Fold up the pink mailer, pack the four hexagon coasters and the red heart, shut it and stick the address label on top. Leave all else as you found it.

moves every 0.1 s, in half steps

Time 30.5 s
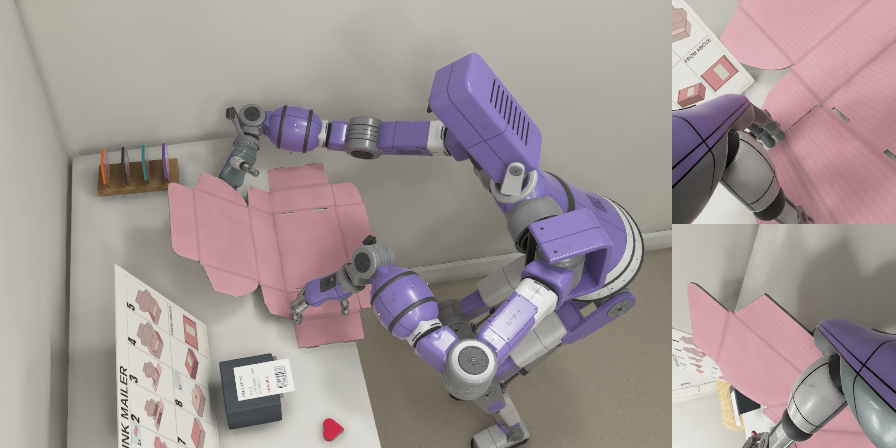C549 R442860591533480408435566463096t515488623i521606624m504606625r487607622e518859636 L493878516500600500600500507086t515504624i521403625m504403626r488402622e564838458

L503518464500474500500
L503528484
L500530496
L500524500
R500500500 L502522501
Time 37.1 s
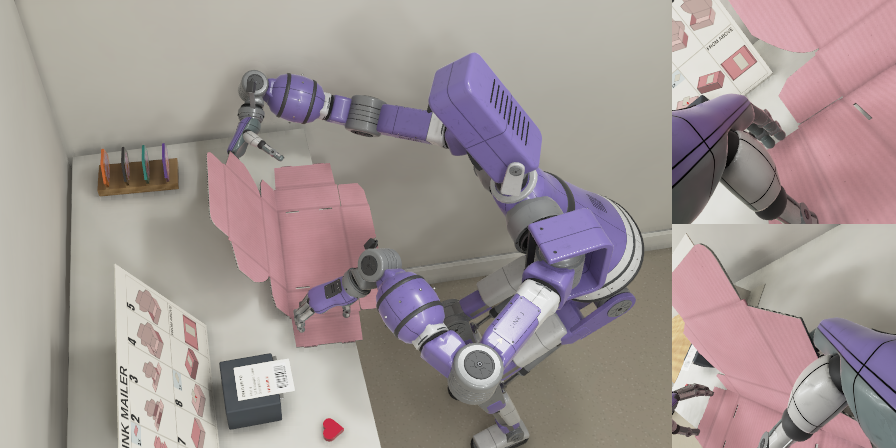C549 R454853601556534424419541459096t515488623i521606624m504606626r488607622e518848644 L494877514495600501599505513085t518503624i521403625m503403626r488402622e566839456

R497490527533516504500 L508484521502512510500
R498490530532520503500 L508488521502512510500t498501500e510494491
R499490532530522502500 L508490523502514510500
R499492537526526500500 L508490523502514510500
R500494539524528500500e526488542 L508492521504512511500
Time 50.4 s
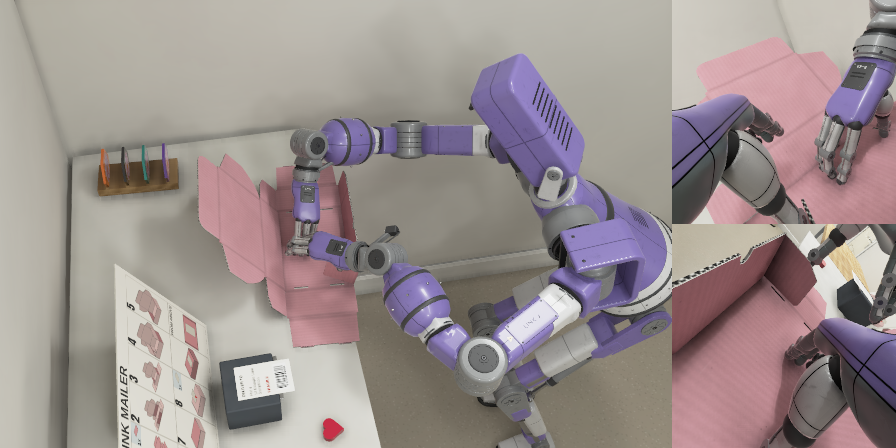C549 R480883578478597495514498401096t515487622i521606624m504607625r488607622e545859635 L489864547468588535588541477096t514514622i521396625m504394625r488393622e569842462

Ri502501500 L500506539501472503500
Rt505506501 L501504518499482502500t502497501
L499494502500494500500
L500468489
Rt504506501i501500500m500494501 L502442475502500494500t502500500
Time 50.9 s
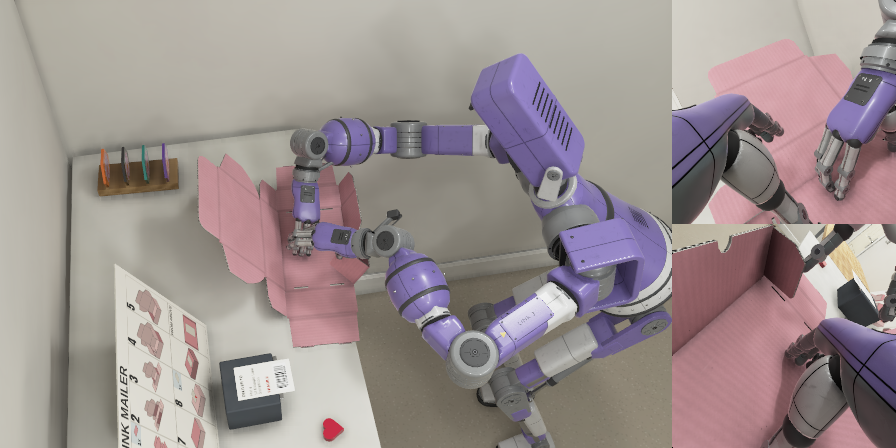C549 R480883578478597495514498401096t514487622i522607624m504607625r488607622e545859635 L490859549464588532590542487096t515510623i521396625m504394625r488393622e566844466

L506432450505500485500
L505438428507500475500t501501500e525442463
Ri501499500 L501466413507500468500t499502500e529456463
Rm500493501 L494502408508502466500e530480467
Ri501499501 L486532407508502466500e524502475
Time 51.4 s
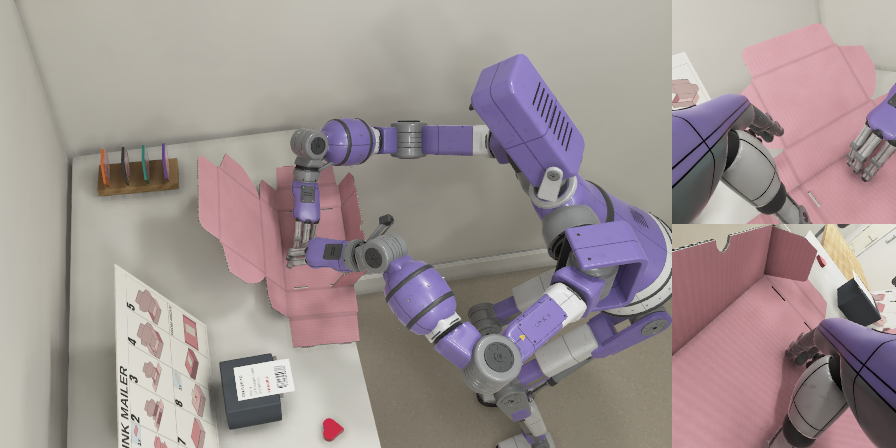C549 R480883578478597495514498401096t514487622i521607623m504607625r488607622e545859635 L491851528487592538598518488096t516512623i521396625m504394625r488393622e572833458

L480550406510500467500
Ri500498501 L477558412510500467500
Rm501494502 L469562421508500466500
L450570450508500466500
L437574484507500468500
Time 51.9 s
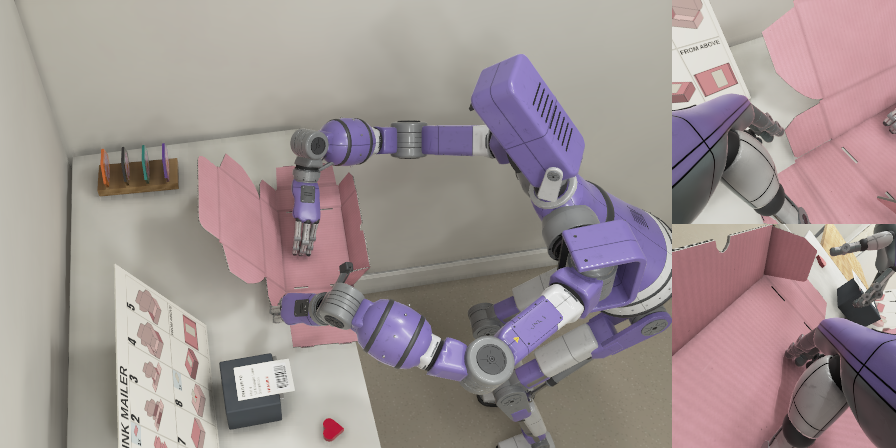C549 R480883578478597495514498401096t514487622i521606624m504606625r488607622e545860635 L483867510516587546599488488096t515512623i521396625m504394625r488393622e570838460

Ri501498501 L438568517504500476500
L455550539503500482500
L487518545499500487500
Ri500498500 L516488538495498491500
L536466529493500491500
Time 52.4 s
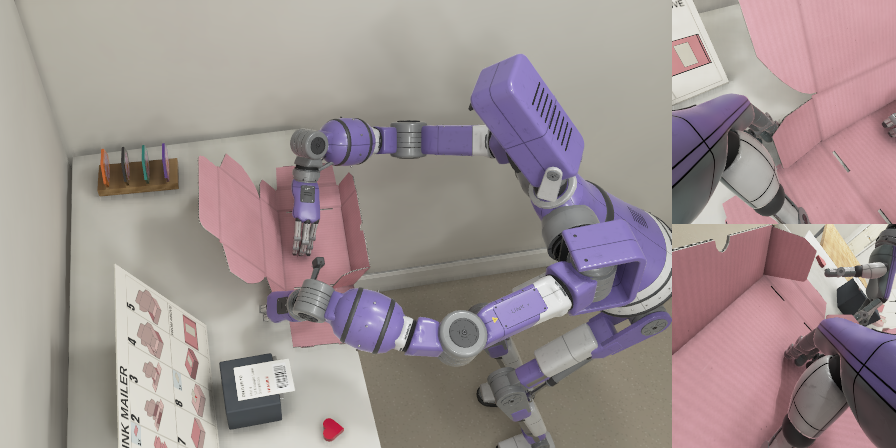C549 R480883578478597495514498401096t514487622i521605624m504606625r488607622e545859635 L480873519529584546596473488096t515512623i521396625m504394625r488393622e559838475

L540458528493502486500i500498499e507468488
L538458543489504484500i501498499
L531462555484506487500
Rm501496501 L517474566481510489500i501496499
Ri500501500 L501484572478514490500
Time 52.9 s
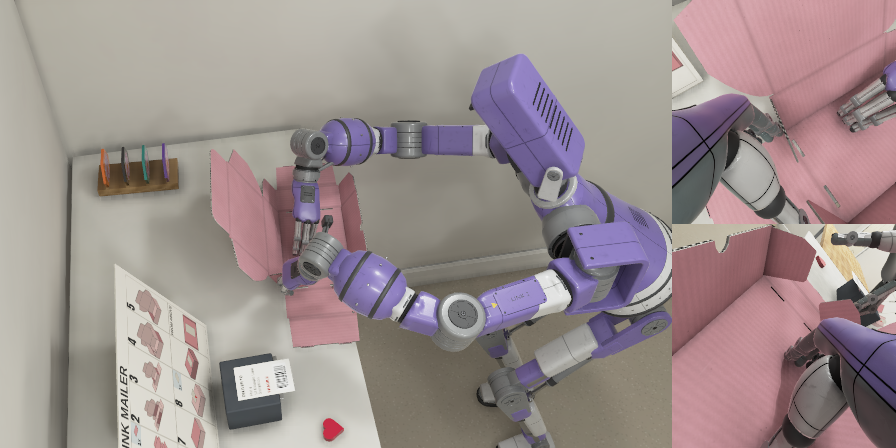C549 R480883578478597495514498401096t514487622i521604625m504605626r488607622e545859635 L488863532541585532591461487096t515512623i520396625m504394625r488393622e557830479

L484496572475520493500
Ri500502500 L477502558477522497500i502497499
Rm502497501 L482504536486518498500
L489500515491510500500
L495486502
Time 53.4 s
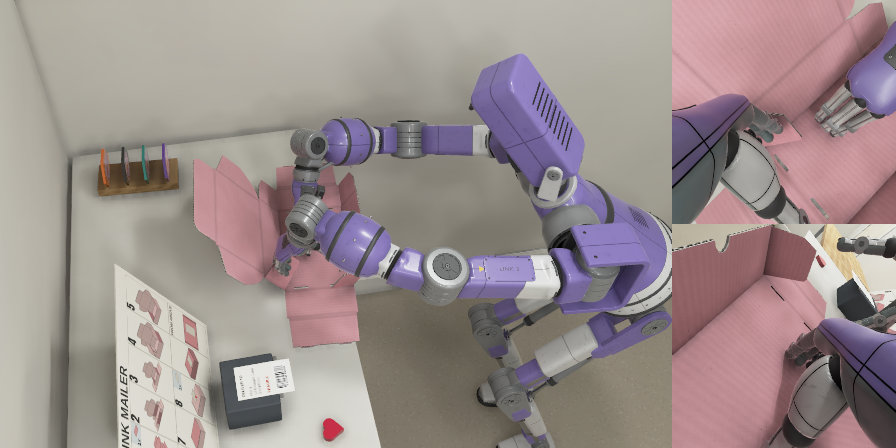C549 R480883578478597495513498401096t515488622i521606624m504606625r488607622e545859635 L486862542547588513588456481096t515512623i522393624m504394625r488393622e551824501

L501464498
L506432492
L507420490
L503450493i499501500
Ri500498500 L499486497
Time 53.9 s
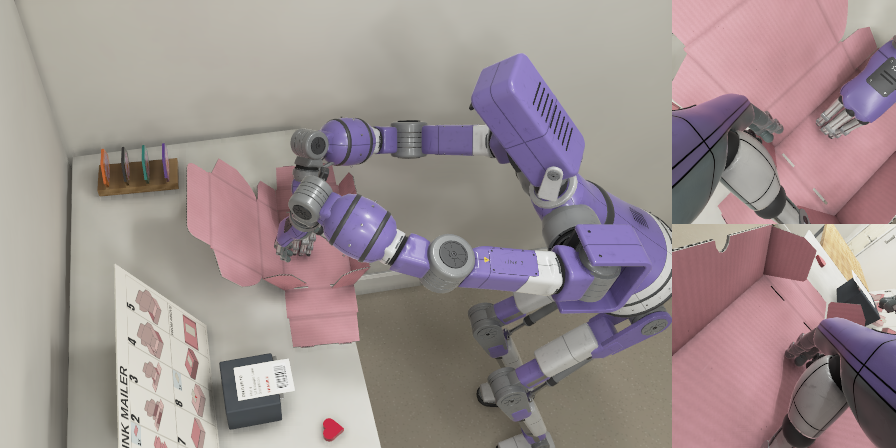C549 R480883578478597495513498401096t514488622i521606624m504606625r488607622e545859635 L487848540546588513588457481096t515512623i522394624m504394625r488393622e552816503

Ri500497501
Ri500496501m501497501 Li500498500
Ri499494502 Li500497499
hold
Ri499493502
Ri500492502
Ri500491502
Ri500490502m502498500
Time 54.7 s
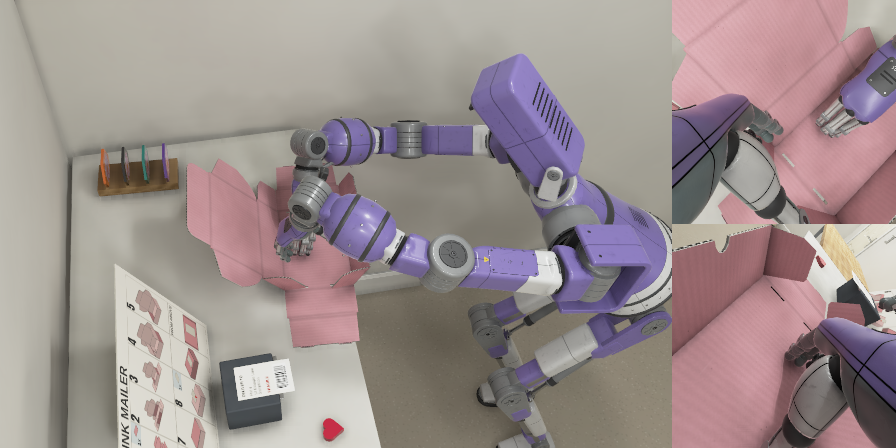C549 R480883578478597495513498401096t515487622i520604624m504606626r488607622e545859635 L487848540546588513588456481096t515512623i521394624m504394625r488393622e552816503

R501516503i500489503 L501500498
R503480508502502496500i500488503 L523484488e509494454
R508444512502504496500i501487503m501499500 L544470478e518486423
R508446508t500499501i501500500m499501500 L537476481e515488445
Rt498497501i501511498m498502500 L517490492e503500482
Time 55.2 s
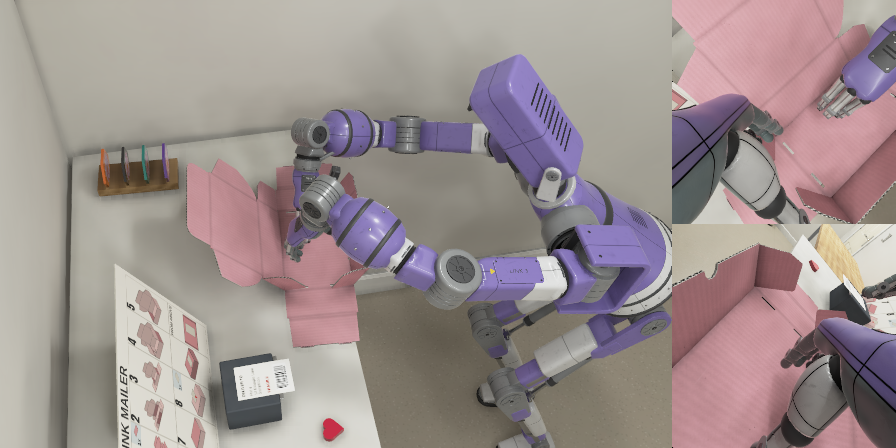C549 R482875579480598496512499401091t518492623i521592627m506604625r488607622e544856637 L493843537546588513588457481096t515512623i521394624m504394625r488393622e555814492

Ri500513497 Le499504497
R497502501t498498500i500509498 L497502501501500498500
hold
hold
hold
